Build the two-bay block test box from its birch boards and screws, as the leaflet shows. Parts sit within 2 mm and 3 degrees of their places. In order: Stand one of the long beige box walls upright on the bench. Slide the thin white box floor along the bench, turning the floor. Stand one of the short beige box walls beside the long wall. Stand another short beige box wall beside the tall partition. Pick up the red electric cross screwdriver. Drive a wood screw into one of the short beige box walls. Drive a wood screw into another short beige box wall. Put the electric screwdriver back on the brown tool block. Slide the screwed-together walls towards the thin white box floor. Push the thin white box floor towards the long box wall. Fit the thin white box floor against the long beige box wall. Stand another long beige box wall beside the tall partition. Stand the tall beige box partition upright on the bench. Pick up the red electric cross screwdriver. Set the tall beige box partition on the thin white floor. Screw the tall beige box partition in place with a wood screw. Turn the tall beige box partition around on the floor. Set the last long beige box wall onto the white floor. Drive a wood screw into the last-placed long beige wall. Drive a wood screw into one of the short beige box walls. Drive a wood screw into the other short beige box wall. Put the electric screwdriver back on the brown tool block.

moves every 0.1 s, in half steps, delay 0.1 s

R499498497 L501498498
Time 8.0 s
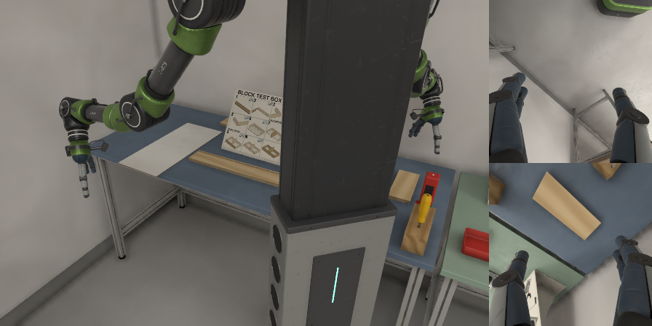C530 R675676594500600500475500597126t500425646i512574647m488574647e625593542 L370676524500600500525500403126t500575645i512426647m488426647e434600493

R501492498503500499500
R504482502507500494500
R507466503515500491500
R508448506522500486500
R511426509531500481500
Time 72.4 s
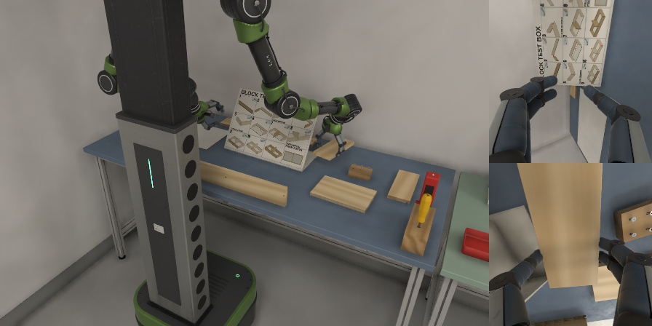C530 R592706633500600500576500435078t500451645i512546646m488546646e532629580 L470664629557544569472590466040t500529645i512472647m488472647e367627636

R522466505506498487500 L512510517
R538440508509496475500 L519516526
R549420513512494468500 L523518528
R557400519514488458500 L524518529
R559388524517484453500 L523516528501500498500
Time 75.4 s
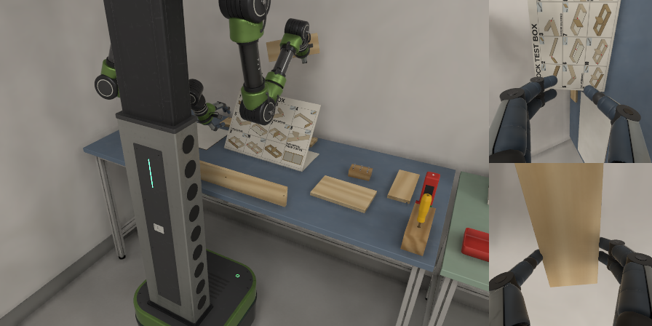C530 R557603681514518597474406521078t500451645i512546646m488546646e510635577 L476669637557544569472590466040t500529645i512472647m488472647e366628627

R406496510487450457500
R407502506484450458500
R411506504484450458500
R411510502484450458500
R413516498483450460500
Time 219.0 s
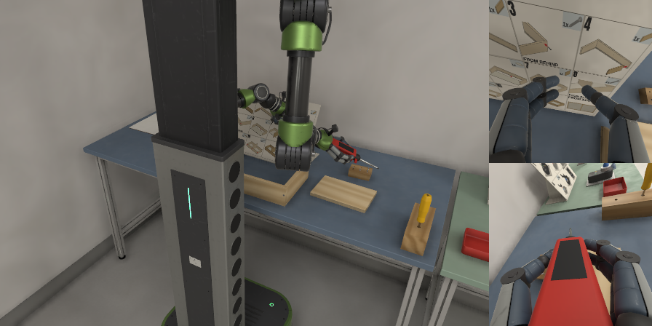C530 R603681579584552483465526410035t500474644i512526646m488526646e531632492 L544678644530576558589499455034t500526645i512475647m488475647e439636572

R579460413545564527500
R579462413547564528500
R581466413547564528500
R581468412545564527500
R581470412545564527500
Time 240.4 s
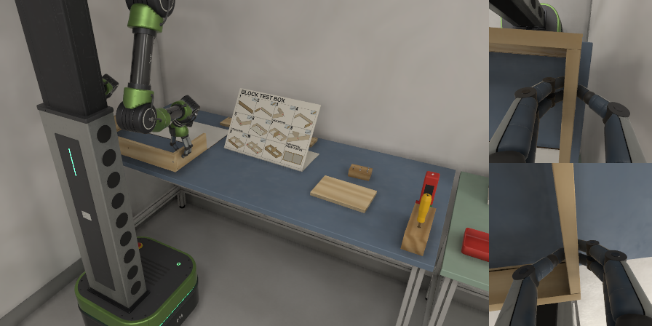C530 R430708629506600496587493451008t500488644i512513646m488513646e412628545 L317708694493596474414507550008t500513644i512488646m488489646e328634616

hold
R499498502
R501500503 L500500500
R504504506 L501502503
R505506509502498501500 L502504505502498501500
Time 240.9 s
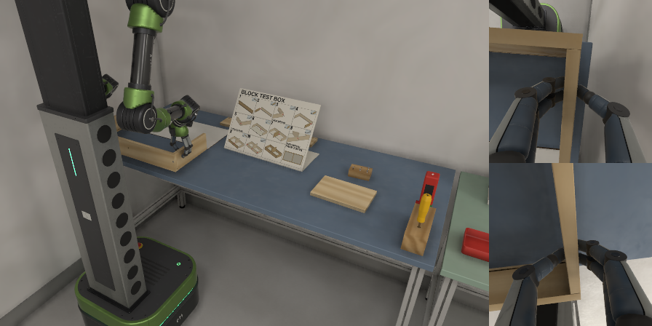C530 R430708629506600496587493451008t500488644i512513646m488513646e412628545 L317708694493596474414507550008t500514644i512488646m488489646e328634616

R505508513 L502506505
R505508513 L500506504
R504508511500498500500 L500508504
R502508505t500535477i500466479m500469483 L501508503
R501508503 L501508503
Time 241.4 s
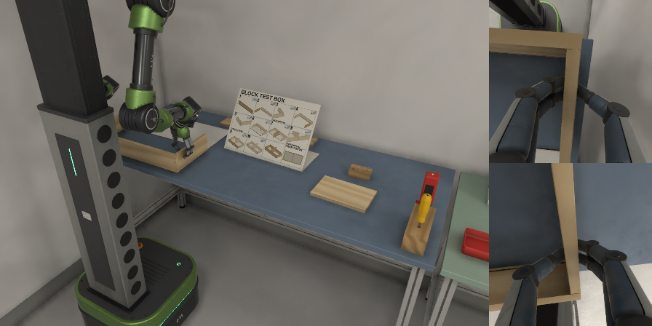C530 R431711632506600497587493452008t500488644i512513646m488513646e413629548 L317710695493596474413507549008t500514644i512488646m488489646e328635618

R500508500 L500508500
R500506500
R499504497 L499504497
hold
R499500497 L501500498500500500500
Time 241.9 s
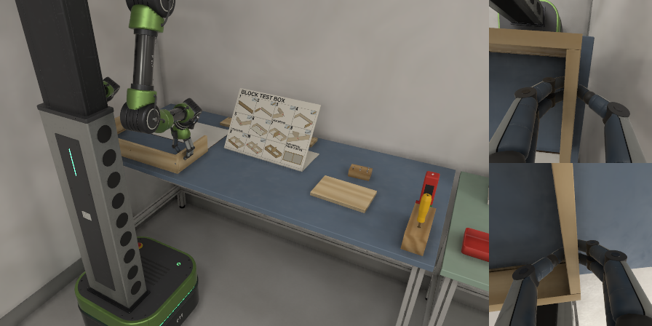C530 R431712632506600497587493452008t500488644i512512646m488513646e414630549 L317712696493596474413507549008t500514644i512488646m488489646e328635618

L501498498
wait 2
R501502498t500519491i500481492m500483493 L501500498t500481491i500518492m500517493
Rt500499500i500499500m500499500 Lt500501500i500501500m500501500
Rt500499500i500501500m500501500 Lt500501500i500499500m500499500
Rt500498500i500503500m500503500 Lt500502500i500497500m500497500
Rt500498500i500503500m500504500 Lt500502500i500496500m500496500
Rt500492500i500509500m500508500 Lt500508500i500490500m500490500
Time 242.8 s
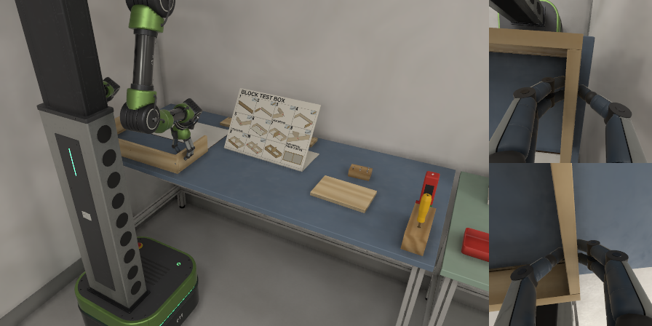C530 R431713632506600497587493452014t500484645i512515647m488515646e413630549 L317712696493596474413507549014t500517645i512486646m488486646e328635618

R500500500t500488500i500511500m500510500 Lt500512500i500489500m500489500
Rt500491501 Lt500508501m500491500
Lt500503501
Rm500502501
R498490499 L500490500
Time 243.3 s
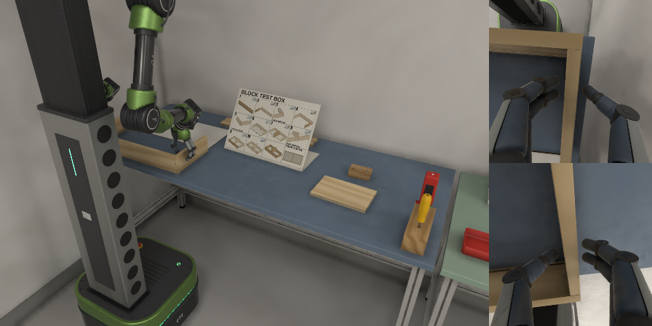C530 R431713632506600497587493452036t500473646i512526647m488525646e413630549 L317712695493596474413507549035t500527645i512475647m488475646e328635618

R500474500 L500472500
R503454503 L508450501
R508436512 L523430504
R513424524 L542420508
R518420532 L559420511
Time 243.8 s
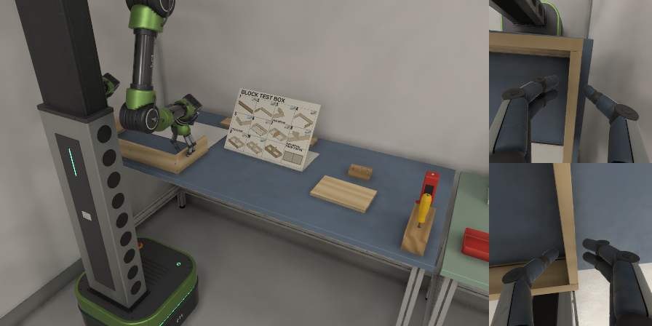C530 R432704634506600497587493452037t500473646i512526647m488526647e413630549 L319703696493597475413507549035t500527646i512474647m488474646e327635617

R521428536 L564432514
R520444533 L559448511
R516462527 L542466508
R509480515 L524482504
hold
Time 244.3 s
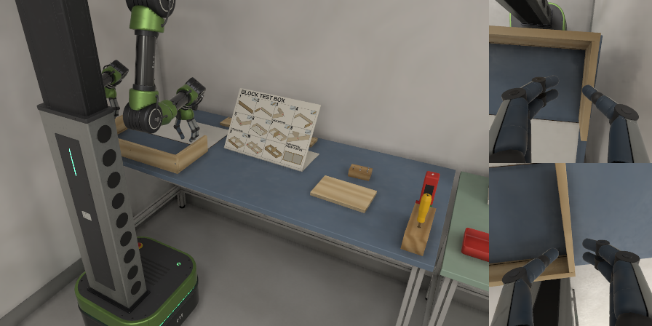C530 R436692641506600497587493452036t500473646i512526647m488526647e415632554 L331691699493596475413506549035t500527646i512474647m488474646e325635622

hold
hold
hold
hold
hold
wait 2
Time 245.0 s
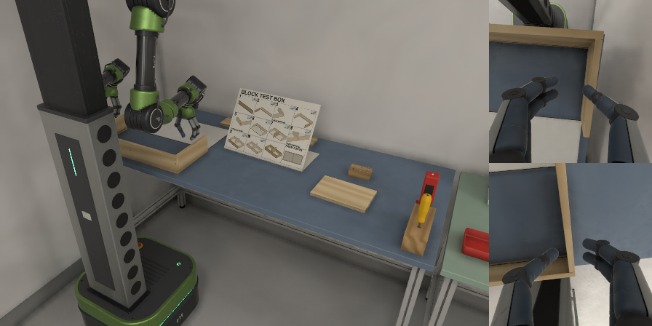C530 R436691641506600497587493452036t500473646i512526647m488526647e415632555 L332691699493596474413507549036t500527646i512474647m488474646e326635622

Lt500503501i500497501m500497501
Lt500514503i500486503m500486503
Lt500530504i500469504m500469504
Lt500539500i500461500m500461500
Lt500533497i500467497m500466497
Lt500520496i500480496m500480496
hold
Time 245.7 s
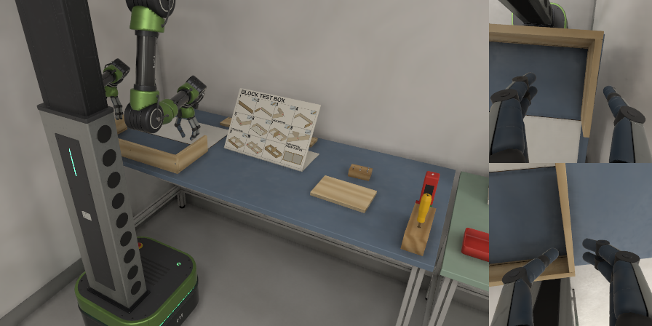C530 R436691641506600497587493452036t500473646i512526647m488526647e415632555 L332691699493596474413507549122t500570648i512431649m488431648e326635622

hold
Lt500501499
Rt500498501i500502501m500502501
Rt500486503i500514503m500514503
Rt500470503i500529503m500530503
Rt500463500i500536500m500540499
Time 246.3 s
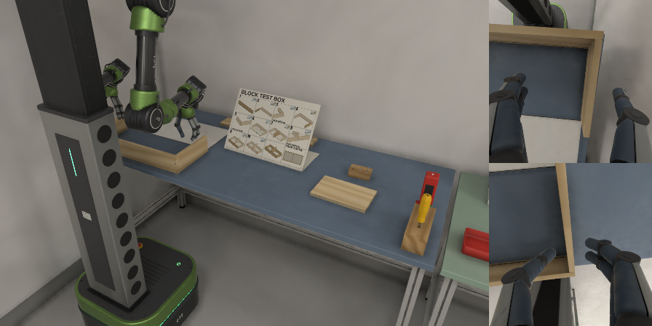C530 R436691641506600497587493452065t500458649i512540650m488540650e415632555 L332691699493596474413507549126t500575645i512426647m488426647e326635622

Rt500467497i500534497m500533497
Rt500480496m500520496
hold
hold
hold
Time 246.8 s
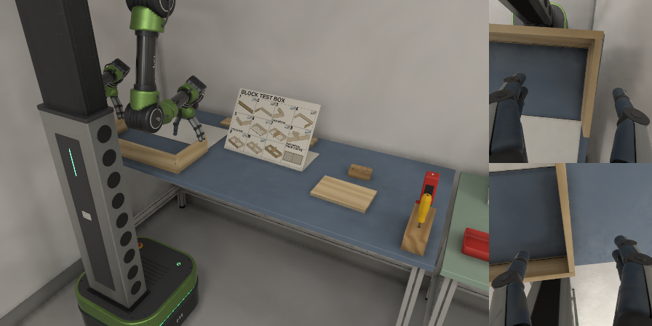C530 R436691641506600497587493452126t500426645i512574647m488573647e415632555 L332691699493596474413507549126t500575645i512426647m488426647e326635622

R501490503t500508500i500492500m500492500 L500488500t500491500i500508500m500508500
R502480505t500512500i500488500m500488500 L502478505501498498500t500488500i500512500m500512500
R506466516501500503500t500511499i500490499m500489499 L506466516502498496500t500489500i500510499m500511499
R511460525502500505500t500511499i500491499m500490499 L510460526501498494500t500489500i500509499m500510499
R517460540504500506500t500512500i500490500m500489500 L514460537501498492500t500489500i500510500m500511500
R521466551506500507500t500513500i500489500m500488500 L519464550502498490500t500489500i500511500m500512500
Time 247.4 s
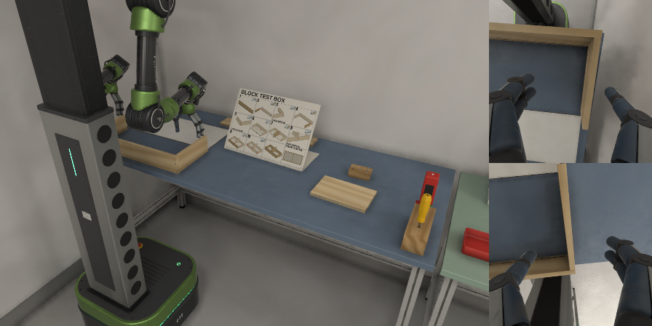C530 R437686644504600498588495452100t500441645i512559647m488558646e416633559 L333685702496597475413509548100t500559646i512441647m488442647e327636626

R523478561505500509500t500513499i500489500m500488500 L524478559503498488500t500489500i500511500m500512500
R525492566506500511500t500512494i500489498m500488495 L526490564503498488500t500489496i500511497m500512495
R528502570506500511500t500513487i500489492m500488489 L527502567504498486500t500489492i500511493m500512490
R528510570506500511500t500512486i500488487m500487485 L528508570504498486500t500487485i500513487m500513485
R528516570507500510500t500505493i500488487m500491489 L528514570505498485500t500488488i500512487m500509489
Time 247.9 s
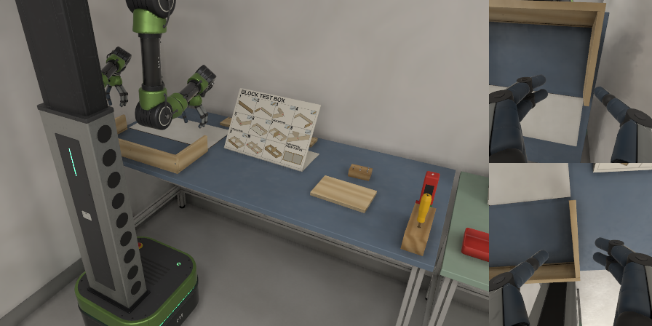C530 R442683658497600501588504452059t500463636i512540642m488537639e422636573 L338682715505597477413515547062t500541640i512460642m488463639e330636638

R527522567507500510500t500504495i500496493m500497494 L527518567504498486500t500491498i500506499m500505499
R528526565507500510500i500496496m500499498 L526524564504498486500t500499497i500501497m500501498
R526528564507500510500t500505497i500498499m500498499 L527528562504498486500t500496497i500503498m500503498
R526532564507500510500t500501500i500498499m500499500 L525532562504498486500t500484491i500512494m500512494
R524536563507500510500t500505498i500498498m500496499 L525536562504498486500t500500498i500500497m500501498
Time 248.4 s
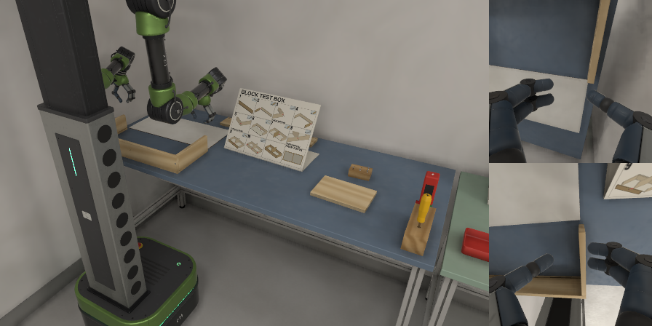C530 R448688673489599505587512452043t500470629i512530631m488530630e429636587 L345687730515597479414523546041t500529630i512470632m488471631e333635651

R523540561507500510500t500499500i500500499m500500501 L524538559504498486500t500505501i500498499m500497500
R522542558507500510500t500498501 L522542558506498487500i500495500
R522546554506500507500 L522546554505498489500
R521548551506502507500m500501500 L519550550505498489500
R519554546506502507500 L518554543504498491500
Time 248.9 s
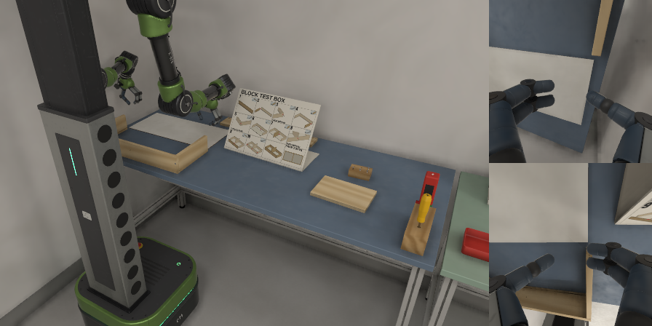C530 R453698687482598509586520453044t500469630i512530630m488529631e436634600 L350697743524595481416530546043t500531630i512470630m488471630e335633662

R517558540506500507500 L516558538503498493500
R514560533 L515558531503498493500
R511558525503500503500 L511556525
R506548516 L506548516
R503538508 L503536508501500498500
